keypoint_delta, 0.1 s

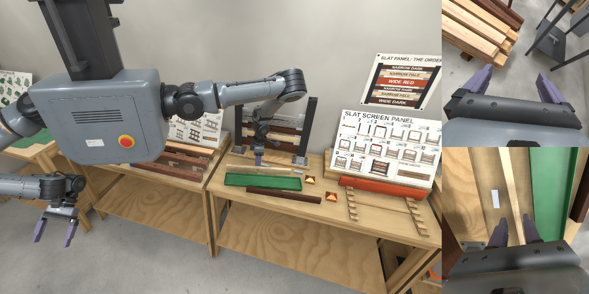R 170 769 929, 0 100 0, -15 0 -99, 34. L -624 709 447, -19 59 -79, -97 -22 7, 94. Base. Camera 840, -2 58 81, 100 4 0

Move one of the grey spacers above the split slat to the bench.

R499451513491500501487500502 L500500500 B500500500
